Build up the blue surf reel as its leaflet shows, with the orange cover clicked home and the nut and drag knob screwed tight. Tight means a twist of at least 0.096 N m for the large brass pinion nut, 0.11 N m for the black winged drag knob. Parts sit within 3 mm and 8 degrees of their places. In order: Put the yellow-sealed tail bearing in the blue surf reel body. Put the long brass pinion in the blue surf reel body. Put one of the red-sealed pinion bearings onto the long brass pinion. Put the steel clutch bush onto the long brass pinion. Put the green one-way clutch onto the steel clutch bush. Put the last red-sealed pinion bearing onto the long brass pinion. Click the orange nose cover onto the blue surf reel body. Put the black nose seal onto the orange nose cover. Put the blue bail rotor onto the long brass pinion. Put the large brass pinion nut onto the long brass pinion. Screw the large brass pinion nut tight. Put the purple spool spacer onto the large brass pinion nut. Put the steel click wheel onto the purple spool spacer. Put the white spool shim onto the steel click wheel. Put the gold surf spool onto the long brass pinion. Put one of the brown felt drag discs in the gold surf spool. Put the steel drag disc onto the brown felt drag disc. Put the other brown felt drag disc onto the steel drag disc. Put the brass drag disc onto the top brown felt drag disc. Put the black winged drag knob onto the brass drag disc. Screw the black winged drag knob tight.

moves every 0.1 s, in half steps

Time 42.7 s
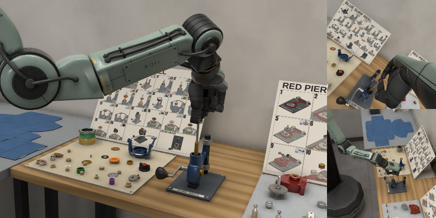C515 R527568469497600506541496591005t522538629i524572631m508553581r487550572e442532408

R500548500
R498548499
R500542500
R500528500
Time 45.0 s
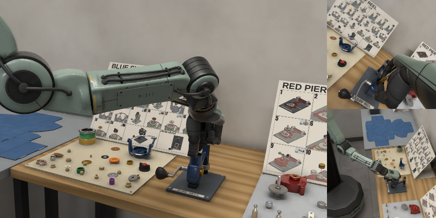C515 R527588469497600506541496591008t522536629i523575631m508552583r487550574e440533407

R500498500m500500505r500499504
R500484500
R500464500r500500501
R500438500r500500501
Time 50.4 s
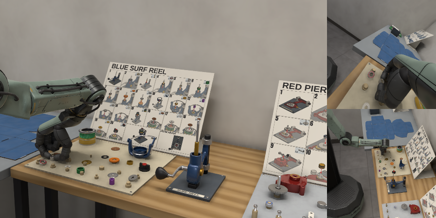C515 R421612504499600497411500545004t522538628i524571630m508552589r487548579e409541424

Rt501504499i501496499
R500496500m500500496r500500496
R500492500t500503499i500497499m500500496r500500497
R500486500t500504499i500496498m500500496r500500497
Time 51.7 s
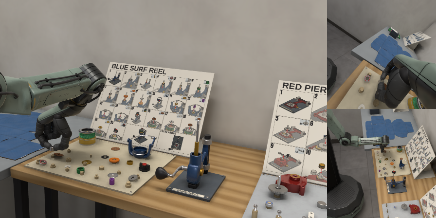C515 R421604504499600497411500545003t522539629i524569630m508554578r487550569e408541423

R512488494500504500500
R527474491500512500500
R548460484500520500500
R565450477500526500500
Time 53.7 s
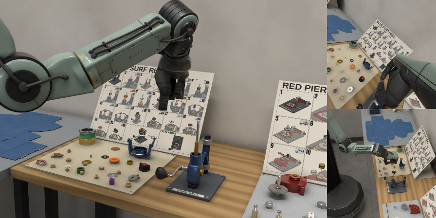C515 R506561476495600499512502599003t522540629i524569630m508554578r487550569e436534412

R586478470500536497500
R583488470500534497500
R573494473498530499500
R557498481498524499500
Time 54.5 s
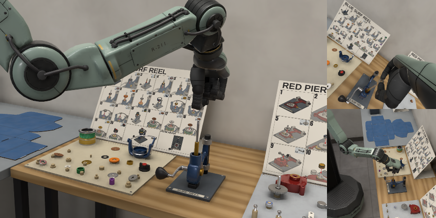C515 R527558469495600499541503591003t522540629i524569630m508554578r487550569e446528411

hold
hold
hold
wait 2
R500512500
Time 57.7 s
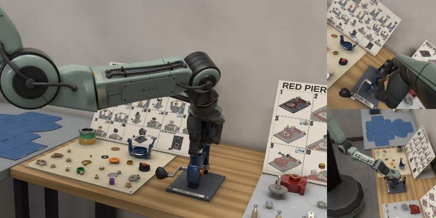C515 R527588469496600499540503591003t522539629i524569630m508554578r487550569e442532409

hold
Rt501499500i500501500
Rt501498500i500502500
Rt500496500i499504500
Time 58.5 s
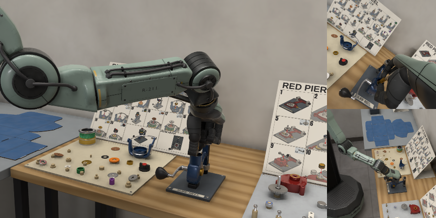C515 R527588469496600499540503591009t522536629i524575631m508553581r487550572e442532409

R500476500m500500506r500499506
R500452500
R498428499
R497412500m500500501
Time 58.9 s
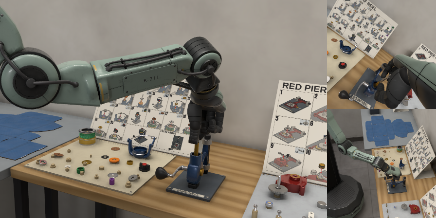C515 R527578469496600499540502591008t522537629i524576631m508553589r487548579e442532409

R492406501
R471420505
R436454514499502502500
R411492520
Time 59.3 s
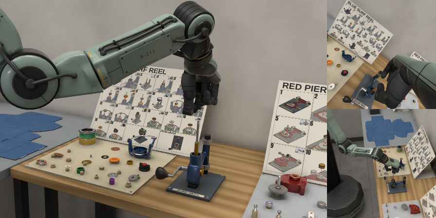C515 R522562470497600499541502591008t522537629i524576631m508553589r487548579e439533410

R404522520502502501500
R408540518502502501500
R411550518
R414554517500502500500
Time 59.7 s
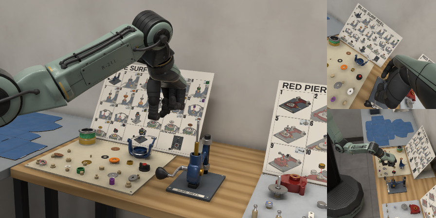C515 R499569474497600500542502591008t522537629i524576631m508553589r487548579e422542407

R414556517
R415556516
R417556517502502501500
R417554517
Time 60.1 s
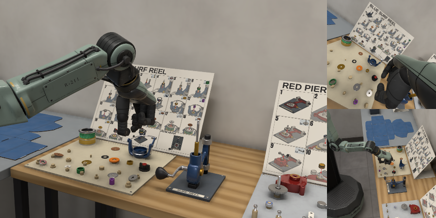C515 R480582478497600500544501590008t522537629i524576631m508553589r487548579e406547401

R417554517
R417554517501502498500
R414554517
R418554515502502501500
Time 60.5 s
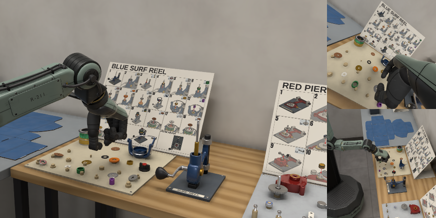C515 R464592481498600500545501589008t522537629i524576631m508553589r487548579e392549393

R425554513502502501500
R440548512
R464538508
R483526502
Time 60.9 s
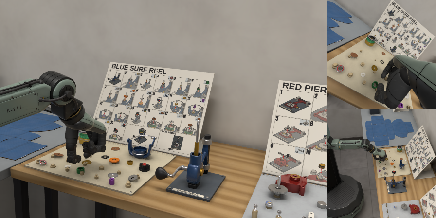C515 R449603484497600501546501589008t522537629i524576631m508553589r487548579e387549387

hold
R499502502
hold
hold
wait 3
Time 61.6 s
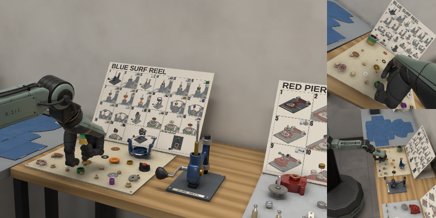C515 R447606484497600501546500589008t522537629i524576631m508553589r487548579e387549387

R500506500
R500514500
R500518500
R501516498
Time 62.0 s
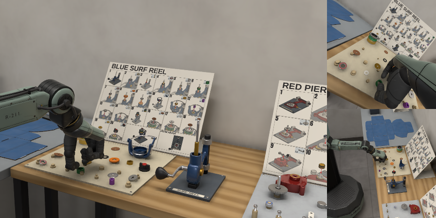C515 R447609484497600501546501589008t522537629i524576631m508553589r487548579e387549387

R501514498
R500510500
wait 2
R500500500t500501500i500498500
Rt500504500i501495500
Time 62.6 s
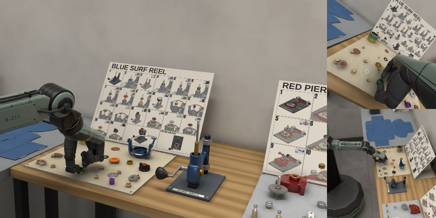C515 R448610484497600501546500589008t522537629i524576631m508553589r487548579e387549387

hold
Ri501495500
Rt500499499i500498499
Rt500502498i500496498m500500498r500500498
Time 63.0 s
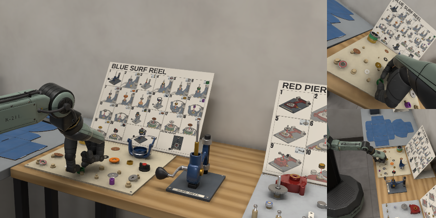C515 R448610484497600501546500589005t522539630i524573632m508553589r487548579e387549387

Rm500500496r500500496
R500496500t500505498i500496498
R500492500m500500496r500500496
R500486500i501496498m500500496r500500497
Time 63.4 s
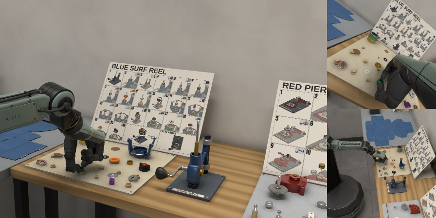C515 R448610484497600501546500589005t522538629i524572631m508553585r487548575e387549387

R500480500m500500496r500500497
R500476500m500500496r500501497
R500474500
R500478500m500501497r500501498
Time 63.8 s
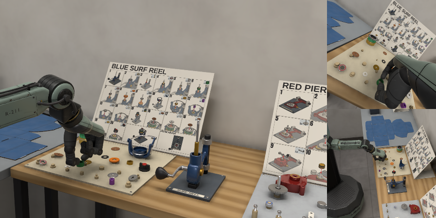C515 R448605484497600501546500589005t522538629i524572631m508553580r487549571e387549387

R500482500
Rr500501498
hold
hold
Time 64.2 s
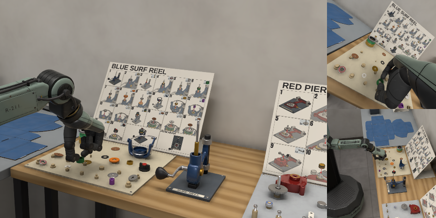C515 R448602484497600501546500589006t522538629i524572631m508554578r487550569e387549387

R511486499
R526470495
R544454491
R560442488
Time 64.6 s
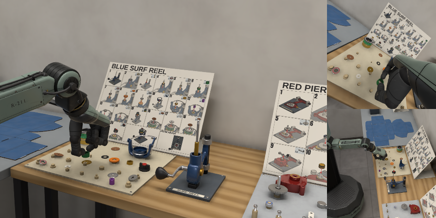C515 R452598483497600501546500589006t522538629i524572631m508554578r487550569e389549389

R572436485500498500500
R581436484
R585438484499498502500
R588440484
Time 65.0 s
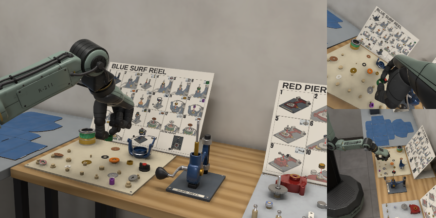C515 R468584480497600502545500589006t522538629i524572631m508554578r487550569e399548398

R589442482497498500500
R586444483
R586442483500498500500
R587444481500498500500
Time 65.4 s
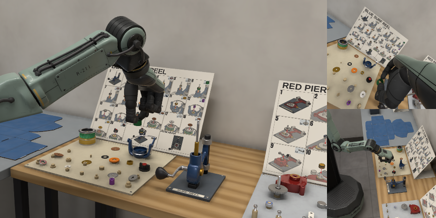C515 R490569476496600501543501590006t522538629i524572631m508554578r487550569e415544405

R589446482498498499500
R591448484
R595458482
R596472480500498500500
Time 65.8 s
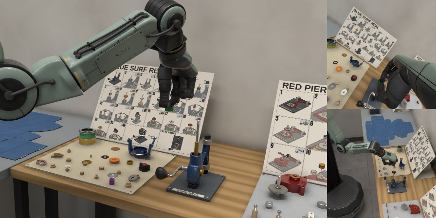C515 R508559473496600501542501591006t522538629i524572631m508554578r487550569e433536410

R585484482
R568494484
R542498492
R522498497
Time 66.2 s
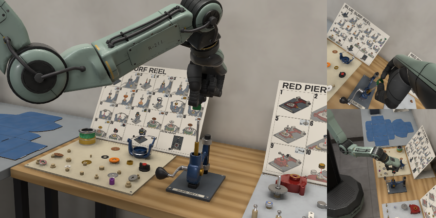C515 R526556469495600501541501591006t522538629i524572631m508554578r487550569e445529410

R508500499498500499500
hold
hold
R500500500501500498500
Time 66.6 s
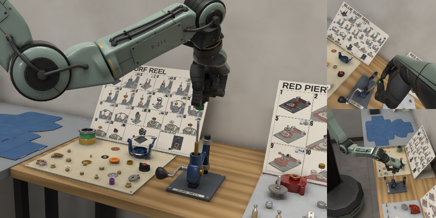C515 R527556469496600500541502591006t522538629i524572631m508554578r487550569e446528411

hold
hold
hold
R500510500
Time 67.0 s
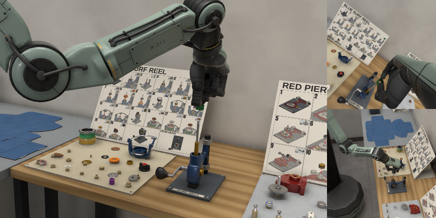C515 R527557469496600500541501591006t522538629i524572631m508554578r487550569e446529411

R499522502
R499526502
R500522500
R500518500
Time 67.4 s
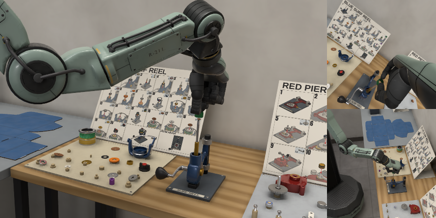C515 R527562469496600500541501591006t522538629i524572631m508554578r487550569e445529410

R498516499
R498514499
R500516500
R500528500
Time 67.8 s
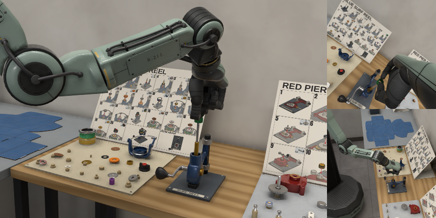C515 R527565469496600500541501591006t522538629i524572631m508554578r487550569e444530410

R500538500
R500544500
R500546500
R500538500
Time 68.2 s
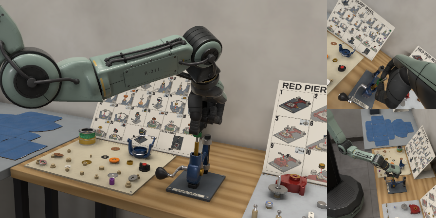C515 R527574469496600500541501591006t522538629i524572631m508554578r487550569e442531409

R500526500
R498518499
R500514500t501504498
R500520500
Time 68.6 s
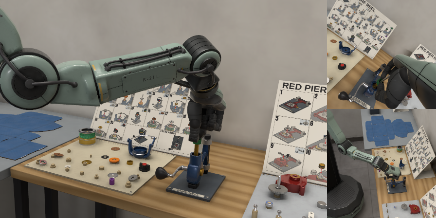C515 R527580469496600500541501591006t522538629i524572631m508554578r487550569e442532409

R500528500
R500530500
R498524499
R500512500
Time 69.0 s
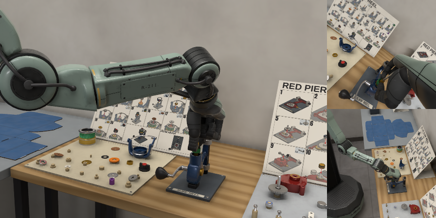C515 R527586469496600500541501591006t523538629i524572631m508554578r487550569e441532409

R500504500
hold
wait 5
R500502500
R500506500
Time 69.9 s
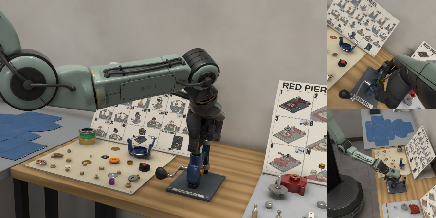C515 R527586469496600500541501591006t523538629i524572631m508554578r487550569e441532409

R500510500
R500510500
R500508500
hold
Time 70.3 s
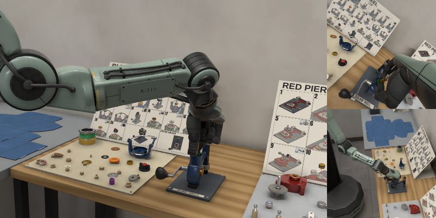C515 R527588469496600500541501591006t523538629i524572631m508554578r487550569e441532409

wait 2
Rt500502499i500498499
Rt499500500i500499500
Rt500499500i500501500
hold
Rt501498500i500502500
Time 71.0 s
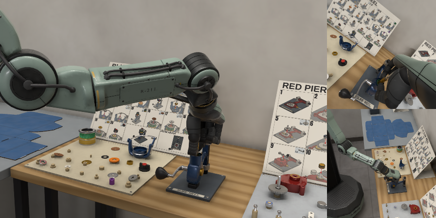C515 R527588469496600500541501591006t522537629i524572631m508554578r487550569e441532409

Rt500498500i499504500m500499505r500499504
Rt500499500m500499508r500499506
Rm500499509r500498508
R500492500t500501500m500500506r500499506
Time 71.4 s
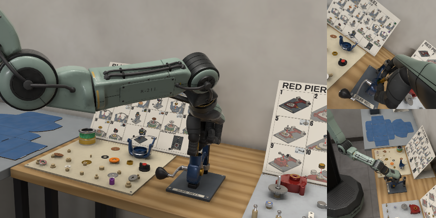C515 R527588469496600500541501591009t523536629i523576631m508552585r487549575e441532409

R500476500m500500504r500499504
R500450500r500500503
R500424500
R497408500
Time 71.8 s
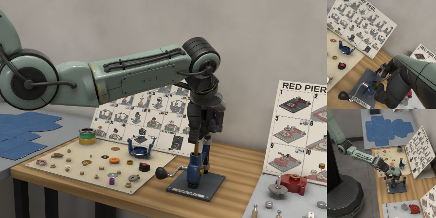C515 R527580469497600501541501591009t523537629i523577631m508552589r487548579e441532409

R489402501500500503500
R466422509502496504500
R431460518505490506500
R407496522506488509500
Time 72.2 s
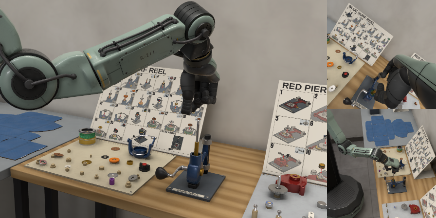C515 R519561471495600503538499592009t523537629i523577631m508552589r487548580e439533409

R402520523506488509500
R403534524506488509500
R405542523507488510500
R407544522507488510500
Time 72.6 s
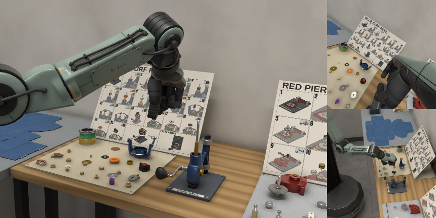C515 R497568476489599506530497595009t523537629i523577631m508552589r487548580e426540407

R409544521506488509500
R407542522507488508500
R407544522507490508500
R410542522508490509500
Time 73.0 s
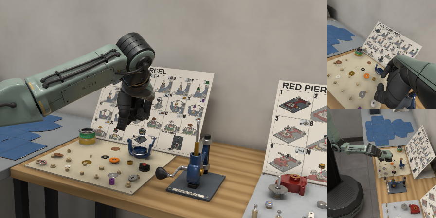C515 R476577481482598510522495597009t523537629i523577631m508552589r487548580e413545403

R410544522508488509500
R409544521507488508500
R409542521507488508500
R409542523507490508500
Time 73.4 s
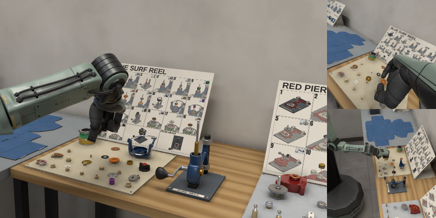C515 R455587486476596512513491599009t523537629i523577631m508552589r487548580e401548398

R409542523507490508500
R409542521508488509500
R409544521508488509500
R413544522507490508500
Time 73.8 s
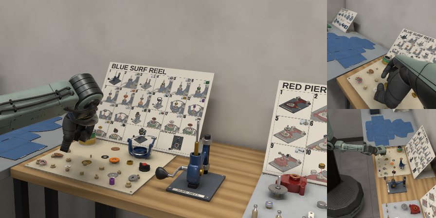C515 R434596491469594515505487599009t523537629i523577631m508552589r487548580e393549393

R419542521507490508500
R435540516505492506500
R460534510505496504500
R479524504
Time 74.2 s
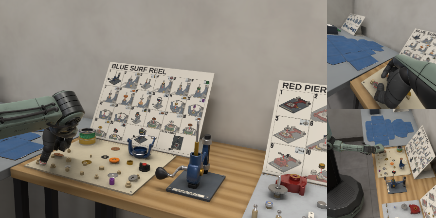C515 R420605494464592516500483599009t523537629i523577631m508552589r487548580e390549391

hold
R500502500
hold
hold
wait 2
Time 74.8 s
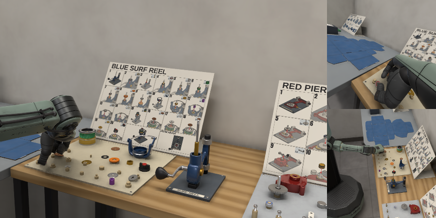C515 R419606494464592516500483598009t523537629i523577631m508552589r487548580e389549390

hold
R499506502
R496514502
R495516504
R495516504502500501500
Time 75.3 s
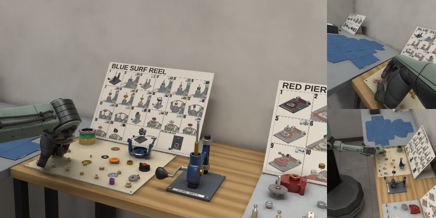C515 R418609495464592516500483598009t523537629i523577631m508552589r487548580e390549391

R496514502
R497510500
R497504500
hold
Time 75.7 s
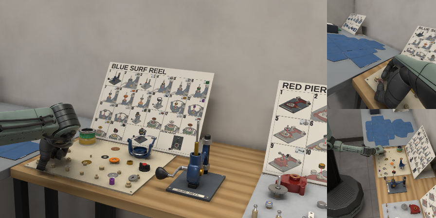C515 R417611495463592517500482598009t523537629i523577631m508552589r487548580e390549391

R500500500
Rt499501500i500497499
Rt500504500i501494500
Rt500504500
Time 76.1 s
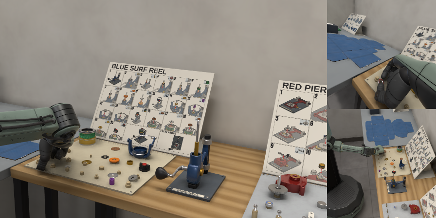C515 R417611495463592517500482598006t522538629i524574631m508552589r487548580e390549391

Ri501495500
Rt500499499i500498498
Rt500501498i500496497m500500498r500500497
R500500500t500502498m500500496r500500496
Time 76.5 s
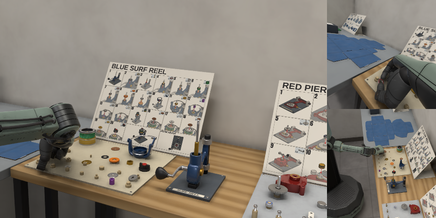C515 R417611495463592517500482598006t522537629i524572630m508552589r487548579e390549391

R501496498t500505498
R501492498m500500496r500500496
R500486500m500500496
R499480502i501496499m500500496r500500497
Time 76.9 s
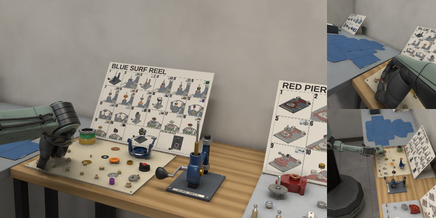C515 R418609495463592517500482598006t522538629i524572630m508553584r487548574e389549390

R499476502m500500496r500501497
R500474500
R500482500m500501497r500501498
Rr500501498
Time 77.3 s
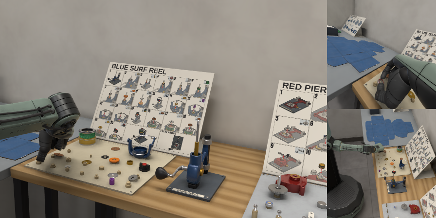C515 R417605495464592517500482598005t522538629i524572631m508553579r487549571e389549390

hold
hold
R512490497498500499500
R528476493500502497500
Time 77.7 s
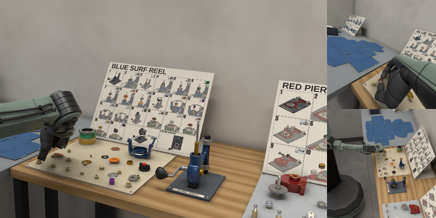C515 R419603495464592516501483598006t522538629i524572631m508554578r487550570e389549390

R546462490498506496500
R562450485496508495500
R575446482495508494500
R581448479493510492500
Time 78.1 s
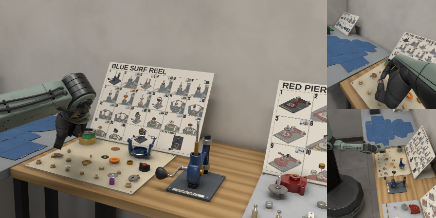C515 R434592491469594517506485599006t522538629i524572631m508554578r487550570e392549392

R587452478493510492500
R588456477493510492500
R590458478493512492500
R590460478493512492500
